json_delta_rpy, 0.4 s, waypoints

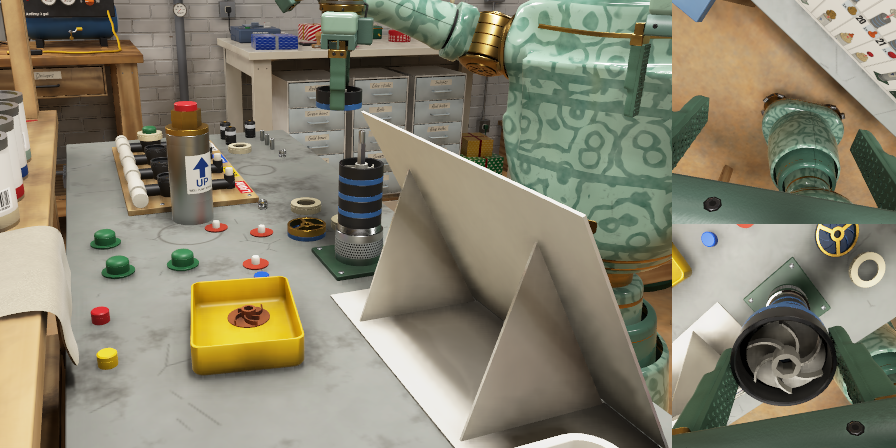R 526 -253 262, 1 -1 -100, -81 -58 0, 67. L 526 220 305, 0 0 -100, 0 -100 0, 110. Base. Camera 1263 372 430, -71 -61 -36, -65 76 1

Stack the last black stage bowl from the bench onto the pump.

{"right": {"position": {"x": -17.7, "y": 30.6, "z": -20.4}, "rotation": {"roll": 0.4, "pitch": 0.4, "yaw": -1.9}, "grip": 0.52}, "left": {"position": {"x": 0.0, "y": -0.2, "z": 0.1}, "rotation": {"roll": 0.0, "pitch": -0.1, "yaw": 0.0}}}
